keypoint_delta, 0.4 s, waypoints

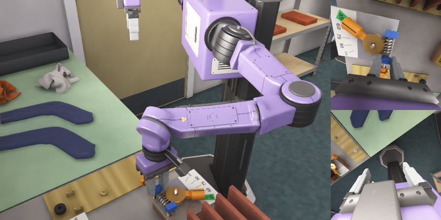R -107 384 993, 0 100 0, -18 0 98, 94. L -20 648 551, -1 100 -1, -83 -1 -56, 27. Base. Camera 749, 0 58 81, 100 0 0

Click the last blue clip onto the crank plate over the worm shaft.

R497501496501500500501499500 L499521499524501516480500487 B500500500
